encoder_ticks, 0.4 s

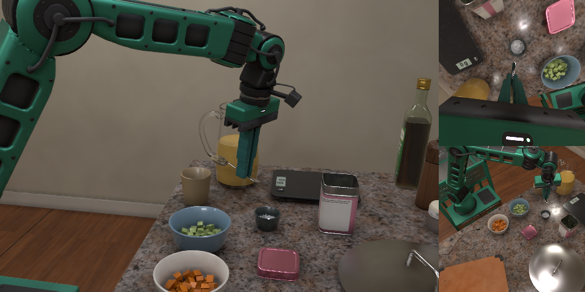R joints -28 22 16 85 -3 75 77, 702 344 112, -11 7 -99, -52 -85 0, 7. Camera 786 -543 491, -15 93 -34, 99 16 1
1732,2302,2225,3013,2014,2899,2921,7

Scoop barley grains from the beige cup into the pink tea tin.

1766,2338,2209,2923,2065,2940,2974,0
